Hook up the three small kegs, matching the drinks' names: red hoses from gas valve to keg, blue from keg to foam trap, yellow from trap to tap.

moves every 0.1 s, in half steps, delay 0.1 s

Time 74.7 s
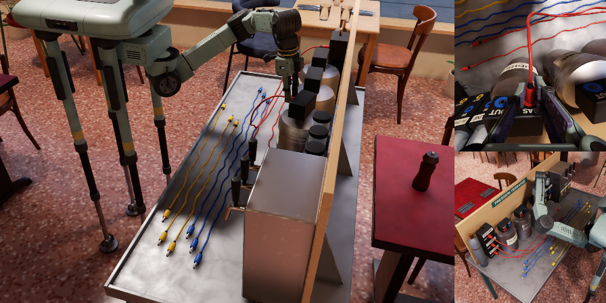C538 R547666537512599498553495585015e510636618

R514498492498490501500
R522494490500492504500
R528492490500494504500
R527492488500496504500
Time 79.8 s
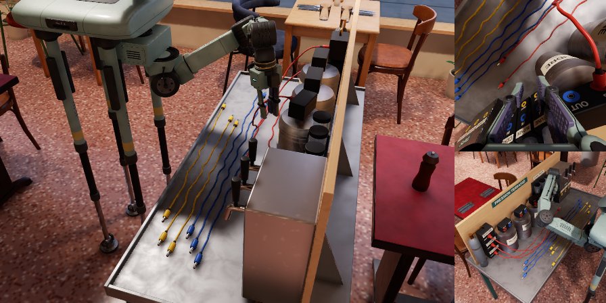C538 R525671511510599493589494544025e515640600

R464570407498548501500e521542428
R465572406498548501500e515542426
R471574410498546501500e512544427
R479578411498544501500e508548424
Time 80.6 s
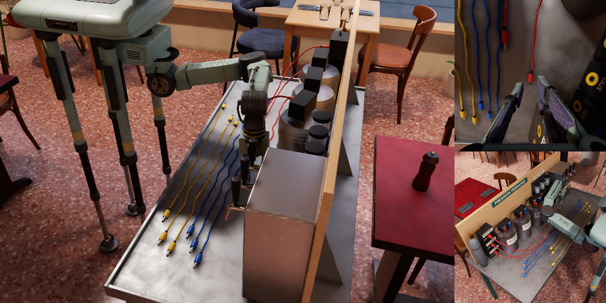C538 R516704475502599489599496484025e519657572

R506542469497514499500
R505522482497506499500
R501508493500502500500
R502502499500500500500
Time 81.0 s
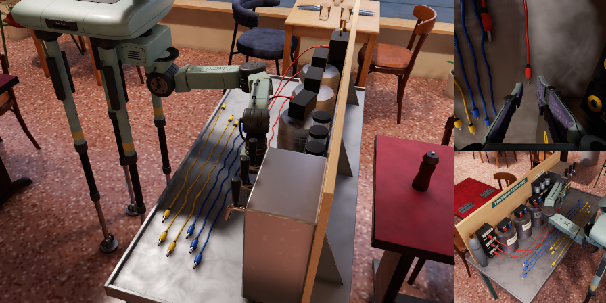C538 R516711468501599488597496475025e518663565

hold
hold
R500498500
hold
hold
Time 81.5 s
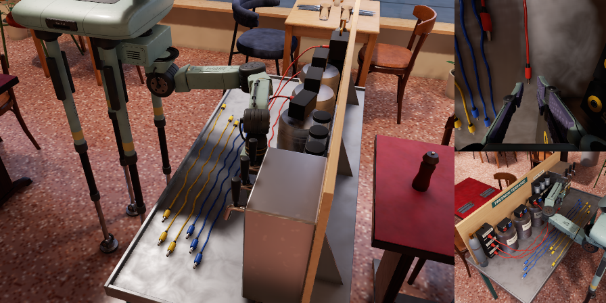C538 R517711468501599488597496475025e518663565

hold
R501510506
R501524513
R504542520501498502500e510516522
R504558524501496502500e511520526
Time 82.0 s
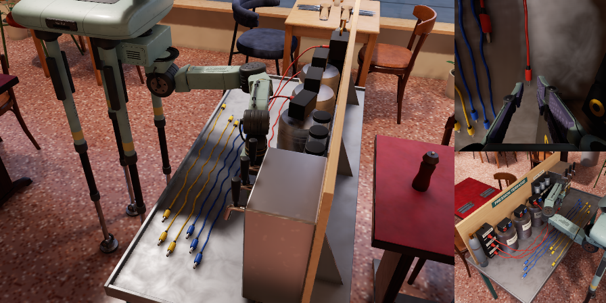C538 R517714470502599488597495475025e519665566

R503558516
R501546506
R501530502
R500516500
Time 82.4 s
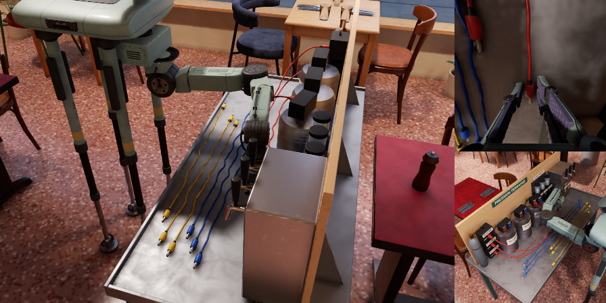C538 R517726473501599489597496477025e521671570

R500506500
hold
R500502500502500499475
hold
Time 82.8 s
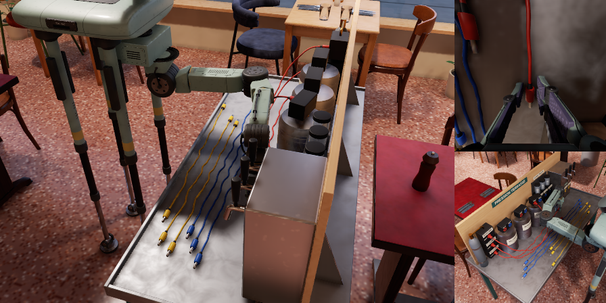C538 R517727473501599489597496477025e521671570

R500502500500500500500
hold
hold
hold
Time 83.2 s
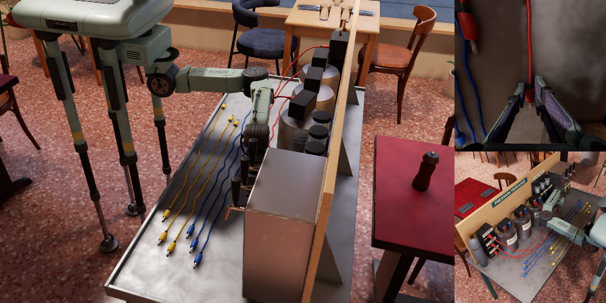C538 R517728473501599489597496477015e521671570

hold
hold
hold
hold
